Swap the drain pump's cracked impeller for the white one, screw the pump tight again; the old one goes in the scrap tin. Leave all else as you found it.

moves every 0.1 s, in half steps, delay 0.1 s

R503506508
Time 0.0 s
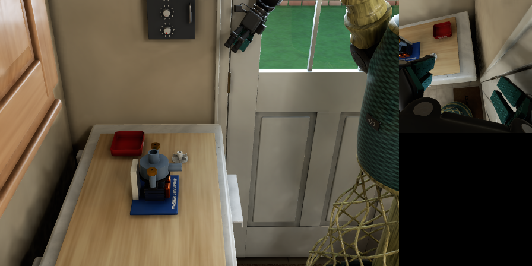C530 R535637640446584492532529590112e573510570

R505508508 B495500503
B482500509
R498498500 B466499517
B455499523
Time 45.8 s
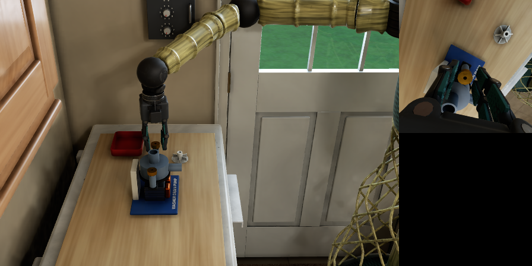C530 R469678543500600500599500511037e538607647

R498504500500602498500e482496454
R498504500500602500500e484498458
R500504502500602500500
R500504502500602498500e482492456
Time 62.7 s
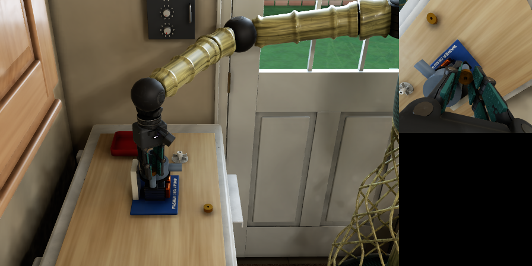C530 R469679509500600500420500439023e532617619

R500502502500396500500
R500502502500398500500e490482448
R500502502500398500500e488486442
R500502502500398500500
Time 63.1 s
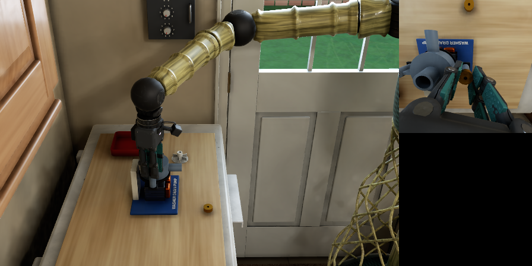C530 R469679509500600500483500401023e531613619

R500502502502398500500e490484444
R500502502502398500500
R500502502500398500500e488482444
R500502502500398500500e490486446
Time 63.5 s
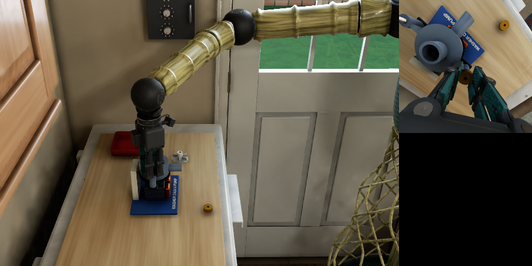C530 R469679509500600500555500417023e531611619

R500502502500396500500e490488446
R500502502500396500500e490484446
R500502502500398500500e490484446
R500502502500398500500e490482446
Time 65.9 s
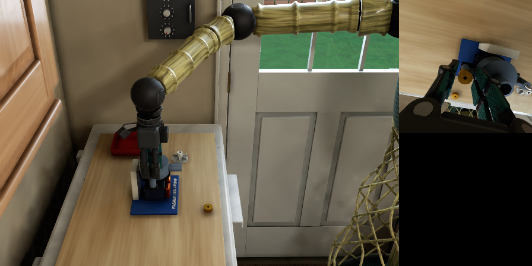C530 R469678509500600500515500599037e531608619

R498500500498602500500e492500446
R500504502500602498500
R498504502500602500500e492496446
R498504502500602500500
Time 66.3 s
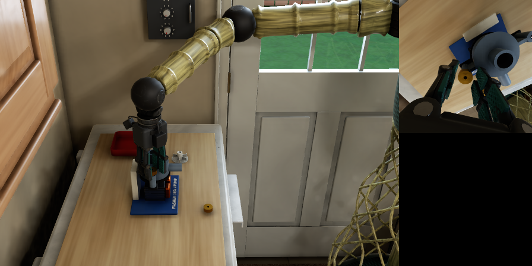C530 R470678509500600500579500561037e531609619

R500504502500602500500e492496446
R498502502500602500500
R498504500498602500500e492494448
R498504502498602500500e492500448
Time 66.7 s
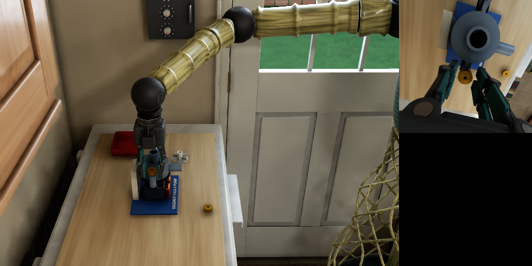C530 R470678509500600500599500490037e531610619

R500506502500602498500
R500504502500602498500e492498444
R498502500500602500500
R500504502500602500500e492500446
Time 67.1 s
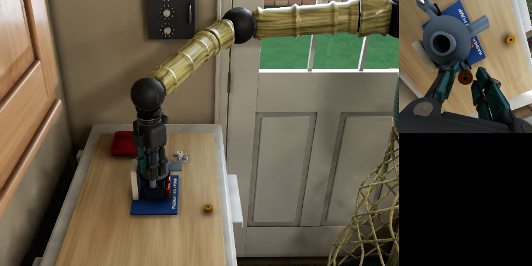C530 R469678509500600500565500424037e531611619

R498502502500602500500
R498506502498602500500e492498448
R498504502498602500500e492500448
R500504502500600498500
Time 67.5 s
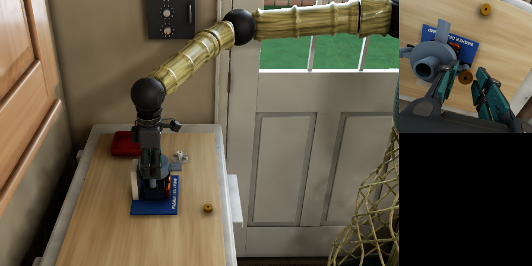C530 R469678509500600500494500400037e531612619

R500502500500600500500e492498444
R498504500500602500500
R500506502498600500481e492502448
R498504502500558500500
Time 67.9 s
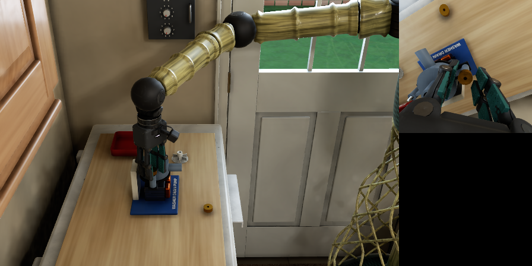C530 R470678509500600500427500431037e531614619

R500504502500502498500
R498500502500452500500e490486446
R500500502500418500500
R498500502500402500500e490480448
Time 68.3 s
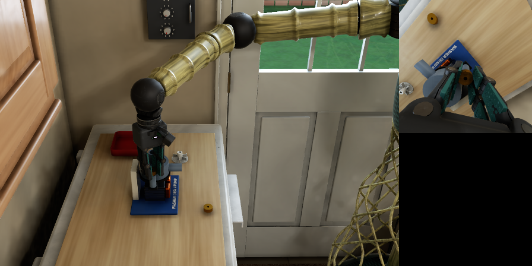C530 R469679509500600500421500439023e532615619

R498500502500398500500e490486446
R498500502500396500500
R498500502500396500500e490480448
R498500502500398500500e490486446
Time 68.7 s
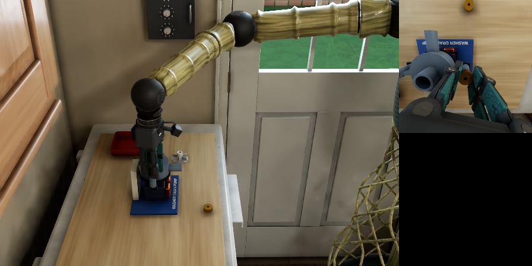C530 R469679509500600500483500401023e531613619

R498500502500398500500
R498500502500398500500e490484446
R498500502500398500500
R498500502500398500500e490484446
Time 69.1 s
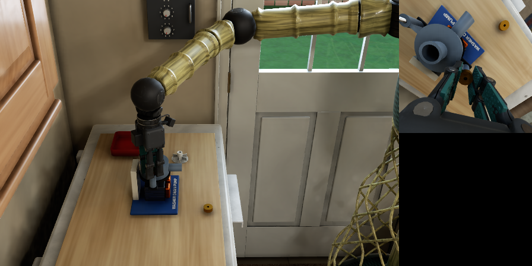C530 R469679509500600500556500417023e531612619

R498500502500398500500
R498500502500398500500e490482446
R500500502500398500500e490484446
R500500502500398500500e490488444
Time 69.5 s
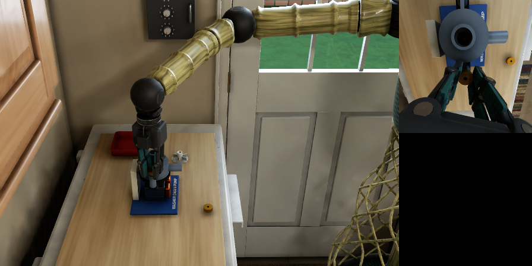C530 R469679509501600500598499478023e531610619

R500500502500398502500
R500500502500398502500e490486446
R500500502500396500500
R500500502500396500500e490484446
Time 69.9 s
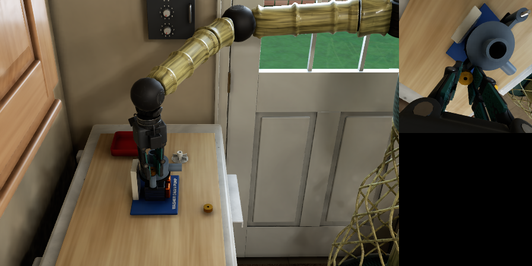C530 R469679509500600500586500551023e531609619

R500500502500398500500e490488444
R500500502500398500500
R500500502500398500500e490486444
R500500502500398500500
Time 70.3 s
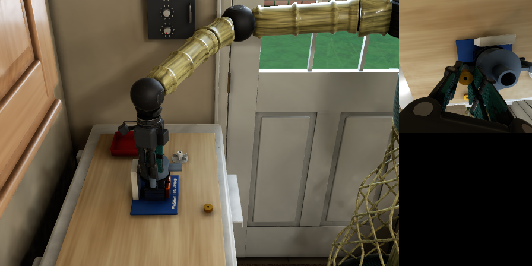C530 R469679509500600500527500596023e531608619

R500500502500398500500e490488444
R500500502500424500500
R500500502500464500500
hold
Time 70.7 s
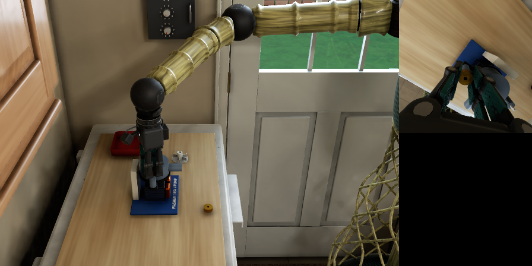C530 R469679509501600500460500592023e531608619

hold
R500500502500514500514
R500500502500530500500
R500500502500560500500e492492448
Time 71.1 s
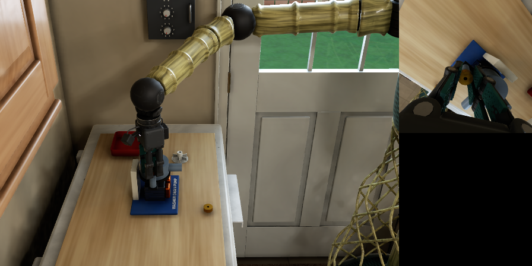C530 R469679509501600500459500591023e531607619

R498504502500588500500e492498446
R498506502500600500500e492498446
R498504500500602500500
R500504500500602500500e492492446
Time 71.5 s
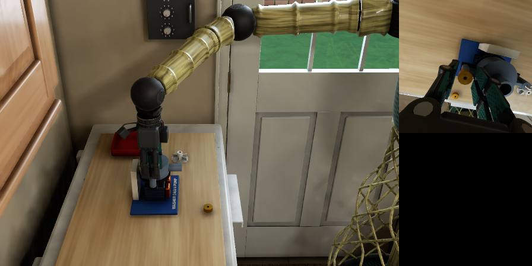C530 R469678509500600500516500599037e531608619

R500502502500602500500e492498446
R500504502498602498500
R498504502498602500500e490494444
R498504502500602500500e492496446
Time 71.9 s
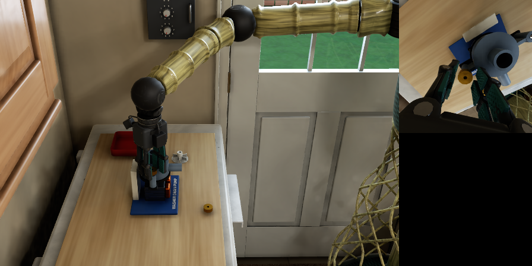C530 R470678509500600500579500561037e531609619

R500504500500602500500e492500444
R498502500500602500500
R498504502500602498500e492496444
R498504502498602498500
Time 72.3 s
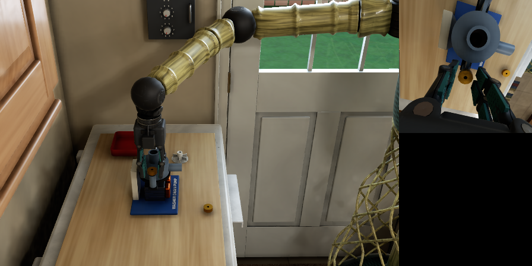C530 R469678508500600500599500489037e531610619

R500506502498600500500e492496450
R500504502500600500500e492500446
R500504502500602500500
R498502500500602500500e492494446
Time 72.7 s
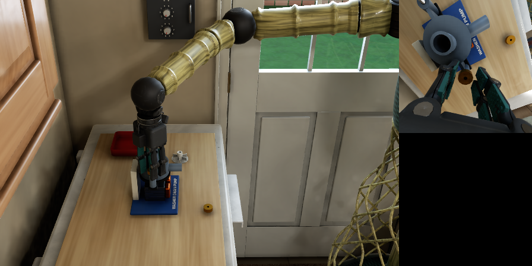C530 R470678509500600500565500424037e531612619

R498502502500602498500e492500444
R500504502500602498500
R498504502500602500500e492496446
R498504502500602500500
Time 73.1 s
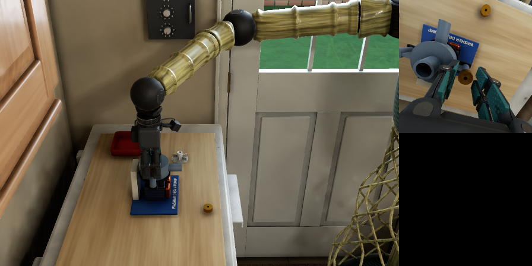C530 R470678509501600500495500400037e531612619

R500504502498602500500e492500448
R498502500498602500500e494502450
R500506502500598500481
R500504502500558500500
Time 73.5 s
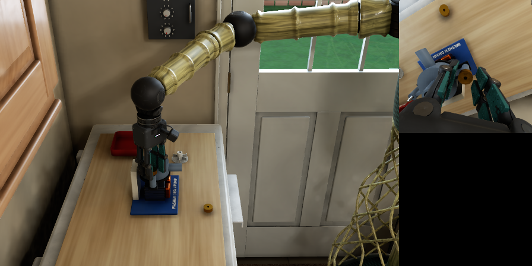C530 R469678509500600500427500431037e532614619

R498502500500504500500e492494446
R498502502500452500500e492492448
R498502502500418500500e490486446
R498502502500402498500e490484446
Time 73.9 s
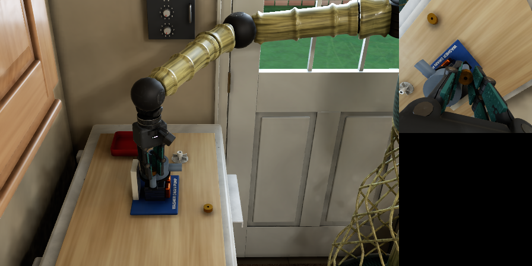C530 R469678509500600500421500439023e532614619

R500502502500398498500
R500502502500398500500e490482448
R500502502500396500500
R500500502500396500500e490486446
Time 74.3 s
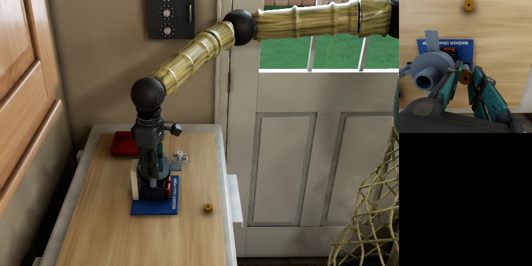C530 R469678509500600500483500402023e531613619

R500500502500398500500
R500500502500398500500e490486446
R500500502500398500500
R500500502500398500500e490486446
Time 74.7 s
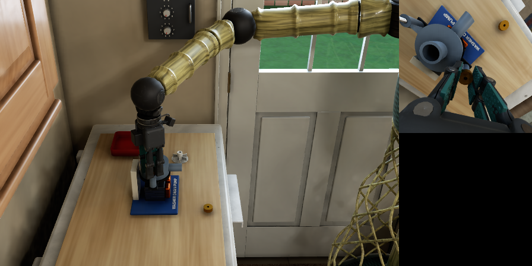C530 R469678509500600500556500417023e531611619

R500500502500398500500
R498500502500398500500e490486444
R498500502500398500500
R500502502500398500500e490482446
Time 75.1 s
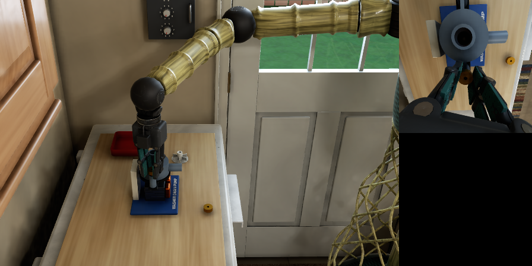C530 R469678509501600500598499478023e531610619

R498502502500398500500e490488444
R498502502500398500500
R498502502500398502500e490484446
R498502502500398502500e490486446
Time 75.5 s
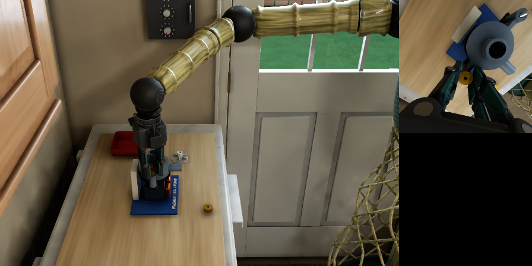C530 R469678509501600500586500551023e531609619

R498502502500396500500e492488448
R498502502500396500500
R498502502500398500500e490484444
R498502502500398500500e492486448
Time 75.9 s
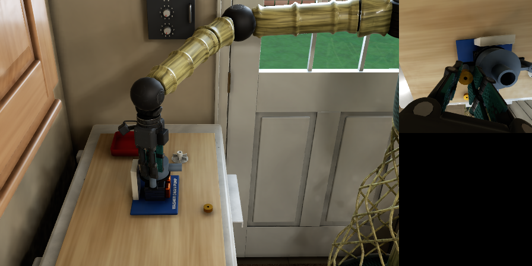C530 R470678509500600500527500596023e531608619

R498502502500398500500e492486448
R498502502500424500500
R498502502500466500500
R498502502500492500500
